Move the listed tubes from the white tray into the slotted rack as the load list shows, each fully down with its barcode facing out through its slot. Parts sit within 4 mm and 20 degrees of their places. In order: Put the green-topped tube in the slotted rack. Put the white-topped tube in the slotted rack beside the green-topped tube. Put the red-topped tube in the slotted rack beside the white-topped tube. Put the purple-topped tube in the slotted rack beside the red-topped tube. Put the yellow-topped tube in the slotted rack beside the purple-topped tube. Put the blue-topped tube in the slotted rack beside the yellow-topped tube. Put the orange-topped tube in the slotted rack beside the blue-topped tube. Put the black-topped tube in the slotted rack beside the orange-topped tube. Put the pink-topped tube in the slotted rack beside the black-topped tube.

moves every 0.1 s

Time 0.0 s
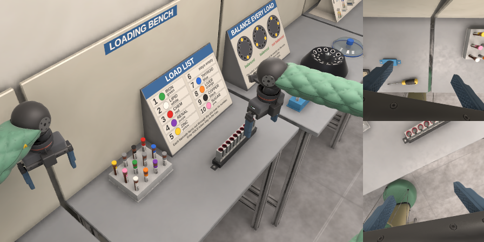C544 R563711459500600500580500560110e673667397 L410706407500600500580500560110e365672290

R500498498 L500499498
hold
R501498498
R502499499
R503500499500501501500
R504501499
R505501500500501501500
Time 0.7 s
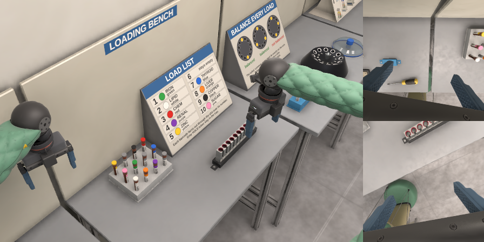C544 R564712460499600500580501560110e675669397 L410706407500600500580500560110e365672290

R505501500500502501500
R506502500499502502500e501503501
R507503500499502502500
R508504500499502502500
R509505500499502502500
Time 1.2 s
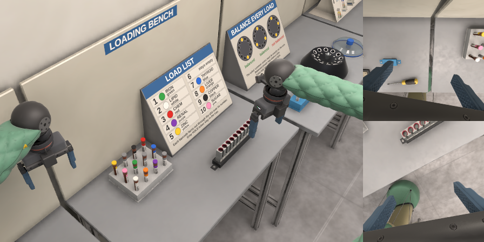C544 R568714461496600498582504557110e678673396 L410706407500600500580500560110e365672290

R509505501499502502500
R509506501499503502500
R509507501499503503500e505512502
R509509501499503503500
R509509501498503503500
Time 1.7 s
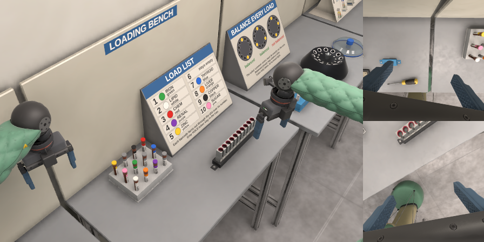C544 R572718462491600496584510553110e683681396 L410706407500600500580500560110e365672290

R508510500498503503500
R507511501498502504500
R506512501498502504500e505524507
R504513501498502504500e504526509
R502514500498502503500e503526510
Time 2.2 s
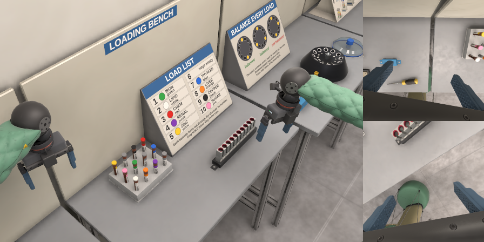C544 R576725463484598493586518548110e687693396 L410706407500600500580500560110e365672290

R501514500498502503500e502527511
R499515500497502504500e501529512
R497515500497501504500e500531513
R495516500497501504500e498533515
R493516500497501504500e496534517
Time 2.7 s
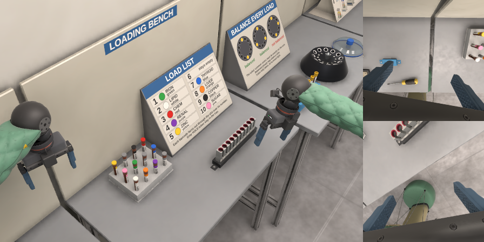C544 R575733464478597489586525545110e689705399 L410706407500600500580500560110e365672290

R490515499497500504500e494535519
R487515499498499503500e493535520
R485515498498499503500e490536522
R483514498497499503500e489535522
R480513498497499503500e487533523
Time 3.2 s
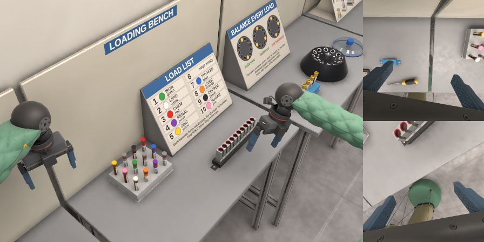C544 R568742465471594483583533544110e687719406 L410706407500600500580500560110e365672290

R478513497497498503500e485530524
R476511496498497503500
R474510496498497502500
R472509495499497501500e478525526 Le501502506
R471508495499497501500e477522526
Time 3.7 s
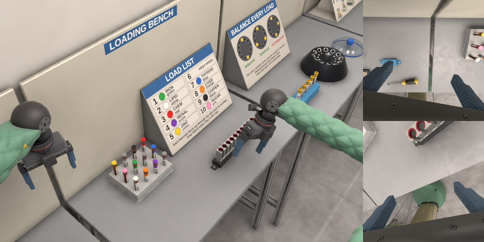C544 R556749464468592478580539546110e680731416 L410706407500600500580500560110e365672290

R467506493499496501500e475519528
R465506492499496501500e473516528
R468503492499496501500e474510525
R468501492500496500500e473508525
R468500491500496500500e471507525
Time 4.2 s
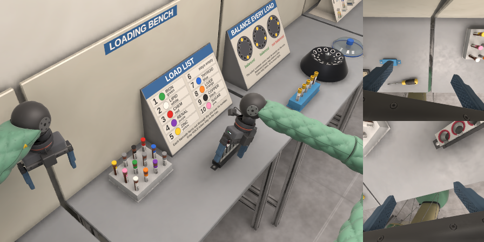C544 R539752461469592474576540551110e668736428 L410706407500600500580500560110e365672290

R468500490501496499500e471505524
R469499489501495499500e471501523
R468497489502495499500e469498523
R469496489502496499500e471496521
R470495488502496498500e469493521
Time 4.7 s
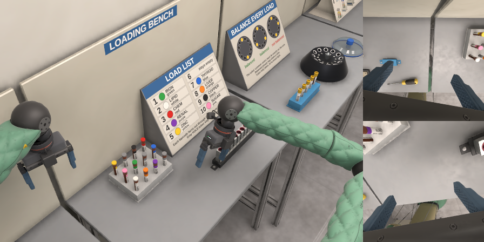C544 R523752456473593474573537558110e654736438 L410706407500600500580500560110e365672290

R471495488502496497500e469492520 Le501503507
R472495488503496497500e470491519
R475494488503496498500e472488516 Le501501507
R475493487504496497500e472486515 Le501502506
R477494488504497497500e472485514
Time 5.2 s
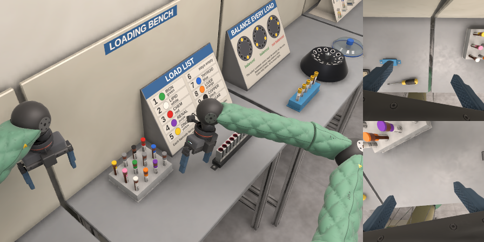C544 R509750450480595477570531564110e641729446 L410706407500600500580500560110e365672290

R478493489504497497500e472484513
R480493490504497497500e475483511
R482493490504497497500e474483510
R483493490504497497500e475482509
R484493490504498497500e475482508
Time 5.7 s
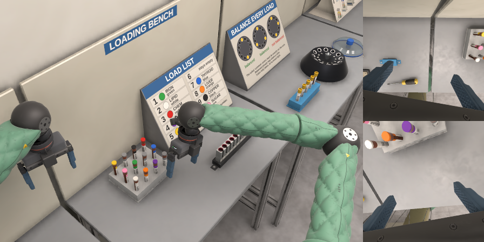C544 R498747446486597482568522570110e629720451 L410706407500600500580500560110e366672290

R485494491504498497500e477483507
R487494492504498497500e477483506
R488493492505498497500e478482505
R490494492505499497500e482481503
R491494493504499497500e482484503
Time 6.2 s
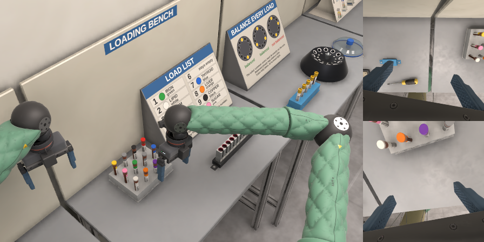C544 R492745442492599490567513573110e621710453 L410707407500600500580500560110e365672290

R492494494503499497500e483483502
R492494495503499497500e483484502
R493495495504499498500e485487502
R494495496504499498500e486489502
R496495496503500498500e487489501
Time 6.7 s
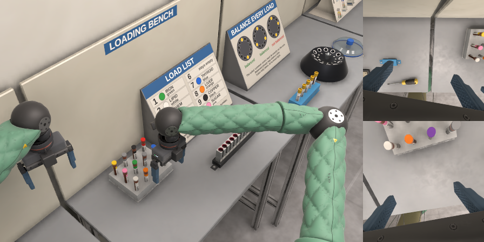C544 R488743440497600496566505575110e615701453 L410706407500600500580500560110e366671290

R496496496502500498500e488491501
R497496497502500499500e490494501
R497496497502500499500e491494501
R498497497502500499500e491495501
R498497497e492496501
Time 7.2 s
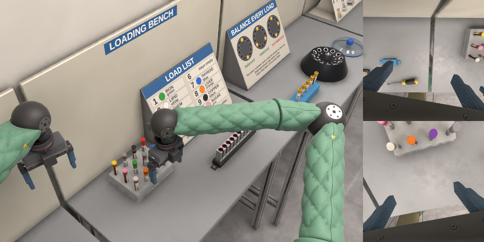C544 R487742439499600499566501575110e612697452 L410706407500600500580500560110e366672290

hold
hold
hold
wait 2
R499497497
hold
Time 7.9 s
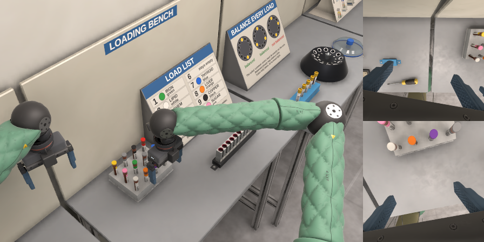C544 R486742439500600499566501575110e612696452 L410706407500600500580500560110e366672290

hold
hold
R492500506501507500481
R483501513501517500462
R475502518500530499500
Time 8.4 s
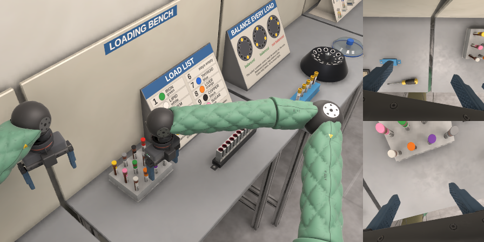C544 R483742441500600500574500568082e609695453 L410706407500600500580500560110e366672290

R471502521500541500470e469491504
R470502523500546500500e468490503
R470502523501548500481e467492503
R471504522500549500500e466494503
R471506522501548501500
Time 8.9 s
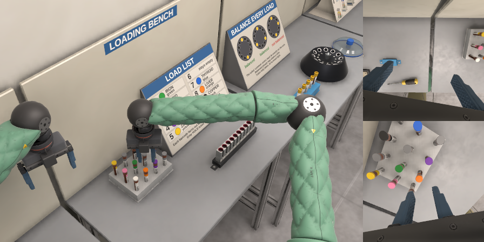C544 R468744453501600499600499494033e594690454 L410706407500600500580500560110e366672290

R472510522501546501500
R475515520501544500500e467501503
R482519514500530500500e474504503
R489520507501515500500
R496513502501505501500
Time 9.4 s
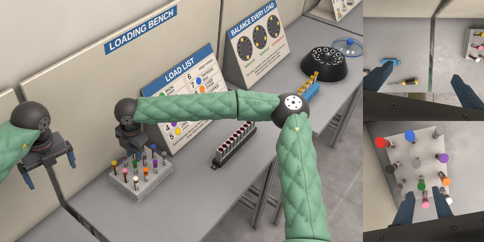C544 R457753463501600500578499438033e583690455 L410707407500600500580500560110e366672290

R499503500
hold
hold
R500505499500498500500
R500512499500497500500
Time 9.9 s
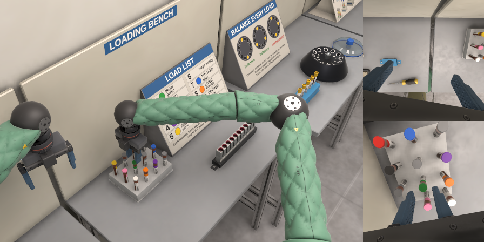C544 R457755463500600500578500437033e583691455 L410706407500600500580500560110e366672290

R500516500500496500500
R500516500500497500500
R500515499
R501512498500499500474
R501507499
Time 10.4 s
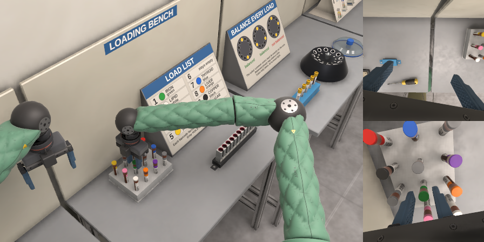C544 R457763463500600500581500441033e583696457 L410706407500600500580500560110e366672290

R500501499500500500500
hold
hold
hold
R500497499e493499500
R500487499
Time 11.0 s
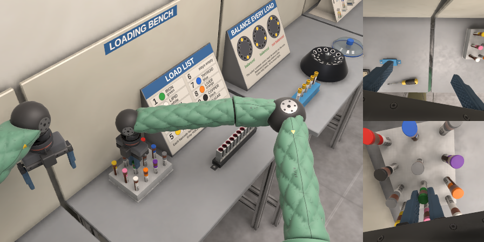C544 R456764463500600500581500441016e583695456 L410706407500600500580500560110e366672290

R500475499
R501463499
R501454499e495484495
R504448500
R510449501500501500500
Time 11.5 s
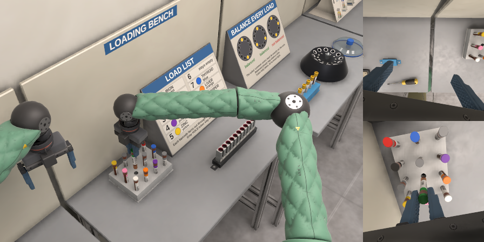C544 R457745463500600500581500441016e584687454 L410706407500600500580500560110e366672290

R521457504
R532466507500501500500e521493496
R544479510500501499500e532499496
R554486512500502499500e541506496
R562494514500502500500e548514496
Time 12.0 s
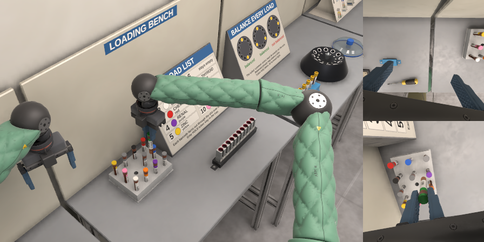C544 R475731468500600500579500439016e601685451 L410706407500600500580500560110e366672290

R565496515500502500500e552516494
R567499515e553517491
R566499515500501499500e549518489
R565499515500502499500e547520488
R565498515e544521487
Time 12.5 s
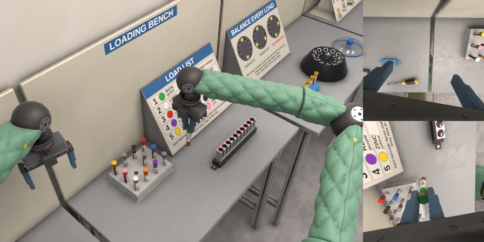C544 R509730476500600500577500437016e630693445 L410706407500600500580500560110e366672290

R565499514e544522485
R559501513500501499500e538521485
R547505510e529518488
R530507506
R515505502
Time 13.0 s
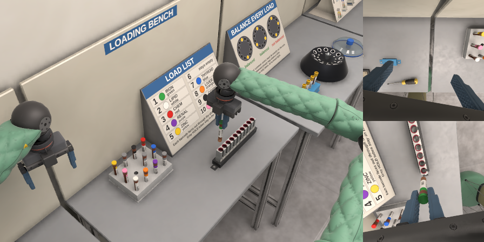C544 R535732483500600500576500435016e651704437 L410706407500600500580500560110e365672290

hold
hold
hold
hold
hold
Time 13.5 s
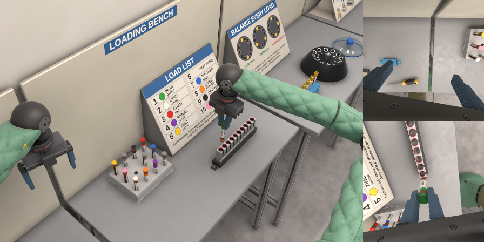C544 R537733483500600500576500435016e652704436 L410706407500600500580500560110e365672290

R500506500
R499515500
R499524500
R499526500
R499524499
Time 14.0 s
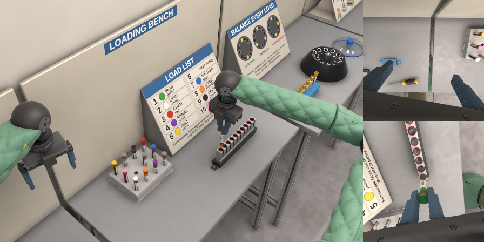C544 R537742484501600500576499435016e652708437 L410706407500600500580500560110e365672290

R499521498
R500522498e498503502
R500525498
R500525499
R500522499
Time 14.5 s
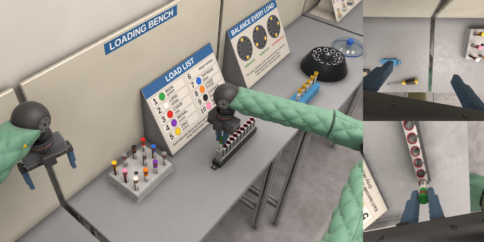C544 R537754484501600500576499435016e654711437 L410706407500600500580500560110e365672290

R500517498500500501500
R500511498
hold
hold
hold
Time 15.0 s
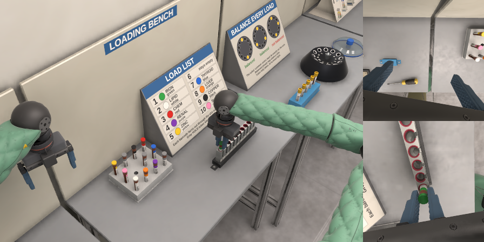C544 R537761484500600500576500435016e654713436 L410706407500600500580500560110e365672290

hold
R500499499500500500516
hold
hold
hold
R499492498
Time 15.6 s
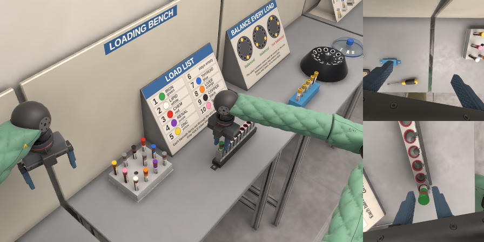C544 R537761484500600500576500435032e654713436 L410706407500600500580500560110e365672290

R499481498
R495472496
R488470493500498500500e485485507
R475474486500492499500e476481512
R459480478500483499500e466480517
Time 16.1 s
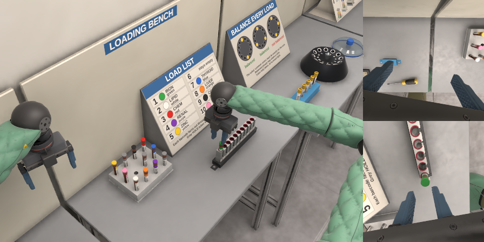C544 R534751482499600500578500437032e650708438 L410706407500600500580500560110e365672290

R447489472500474500500e457481521
R441494470500469500500e451482522
R441497470500467500500e449483521
R442498469500467501500e446487520
R442498469500467501500e445488518
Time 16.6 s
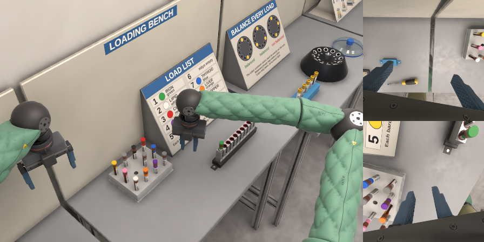C544 R503747467500600500599500487032e628698448 L410707407500600500580500560110e365672290

R440498468500467501500e441489517
R440498469500467500500e440489515
R441499469500467500500e438494514
R441501469500469500500e437496512
R445506471500473501500e440500509
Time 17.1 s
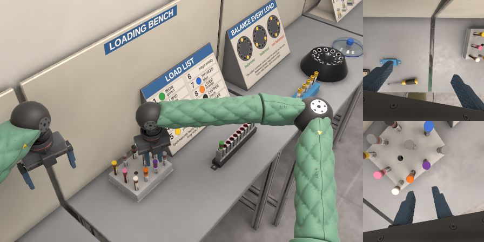C544 R473748452501600500590499544032e599693454 L410706407500600500580500560110e366672290

R456511476500480501500e450504507
R473516484500490501500e466508505
R488514492
R497507497
R500500499500500500500
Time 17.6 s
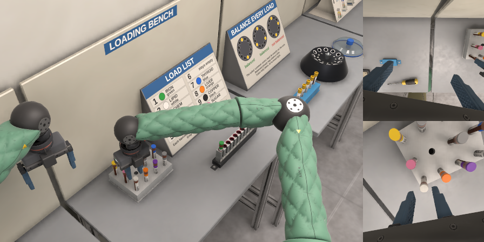C544 R459754445500600500580500560032e585694456 L410706407500600500580500560110e366672290

hold
hold
R500505499
R501512499
R501517499
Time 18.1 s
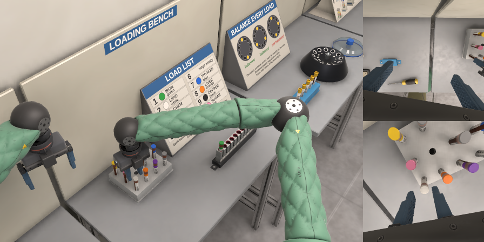C544 R459757445500600500580500560032e585695456 L410706407500600500580500560110e366672290

R501517499
R501514499
R501512499500500500475
R500506499
hold
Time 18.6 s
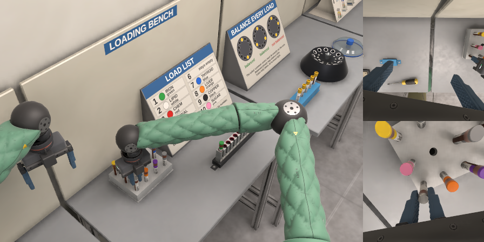C544 R459764445500600500580500560017e585699457 L410706407500600500580500560110e366672290

hold
R500498499
R500489499e495495499
R500476499
R500463498
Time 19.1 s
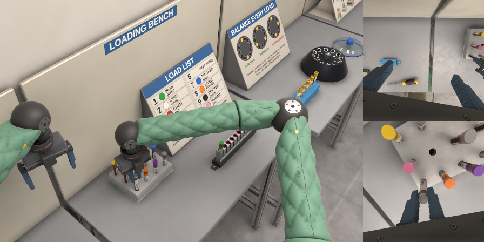C544 R459758445500600500580500560016e585696457 L410706407500600500580500560110e366672290

R501455498500501500500
R504452500500506500500e498483495
R508451503500511500500e502481494
R516456508500515500500e510484494
R525465512500518500500e518491495
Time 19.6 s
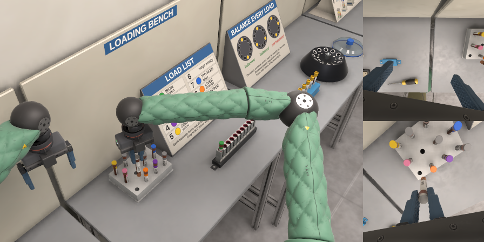C544 R464736447500600500589500546016e589687453 L410706407500600500580500560110e366671290

R537476518500521500500e529497495
R546484524500524500500e538502495
R554492528500526500500e545507494
R558496529500527499500e546510493
R558498529500527499500e545513492
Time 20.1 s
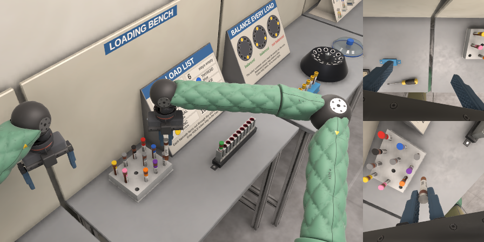C544 R486730459499600500600501508016e612687449 L410706407500600500580500560110e366672290

R558498530500528499500e544515491
R558499530501528499500e543517490
R559499530501528500500e542517488
R559498530500528500500e539517487
R558498530500527499500e536517487
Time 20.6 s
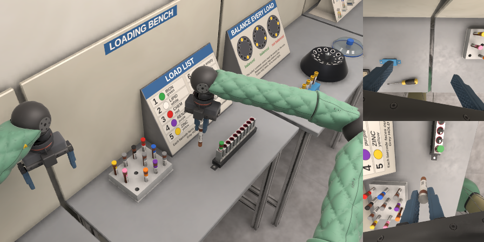C544 R519730477499600500589501455016e637695442 L410706407500600500580500560110e365672290

R557499529500524499500e531517488
R553501527500520499500e529517488
R541505520501512499500e520516492
R527507513501505499500e511512496
R512504505e503504499
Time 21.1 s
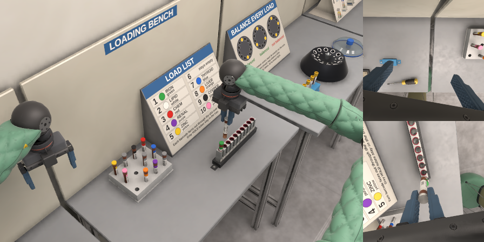C544 R540733488500600500576500435016e652704436 L410706407500600500580500560110e365672290

R504500501500500500500
R499498498
hold
hold
hold
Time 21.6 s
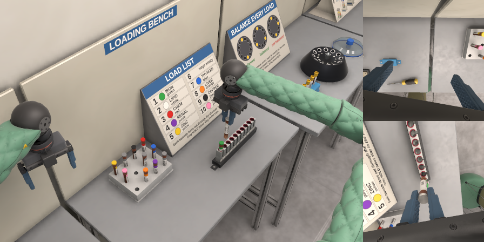C544 R541733489500600500576500435016e653704435 L410706407500600500580500560110e365672290

R500506498
R500515498
R500523499
R499525499
R500523499
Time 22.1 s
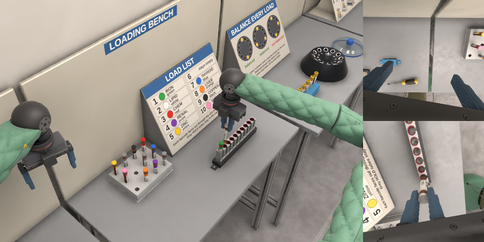C544 R541743489500600500576500435016e654708436 L410706407500600500580500560110e365672290

R500521498
R500521498e498503502
R500524498
R500525499
R500523499
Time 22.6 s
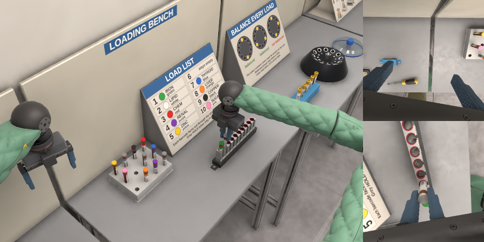C544 R541756489500600500576500435016e656711435 L410706407500600500580500560110e365672290

R499518498
R499511498
R500504498
hold
hold
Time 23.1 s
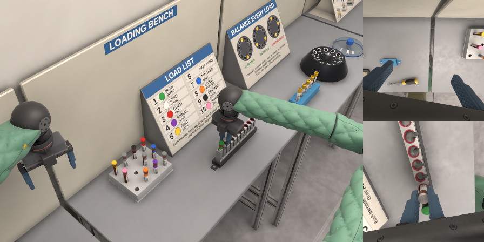C544 R541760489500600500576500435016e656713435 L410706407500600500580500560110e365672290

R500500499
R500498499500500500500
hold
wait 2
R500498498501500500516
hold
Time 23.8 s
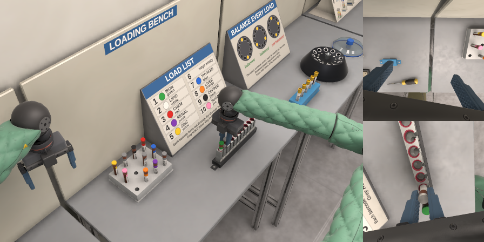C544 R541760489500600500576501435016e656713435 L410706407500600500580500560110e365672290

R500499499500500500500
hold
R500497499
R500489498
R499480498
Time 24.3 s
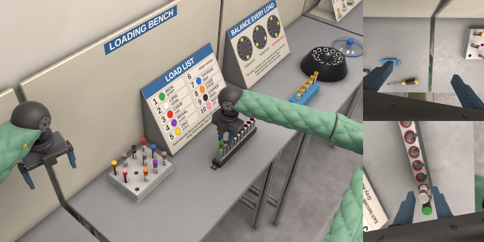C544 R541759489500600500576500435032e656713435 L410706407500600500580500560110e365672290

R493473497500499500500
R485472495500496499500
R469476492500485499500e472481515
R453482489500472500500e460478520
R442490487500462500500e450479524
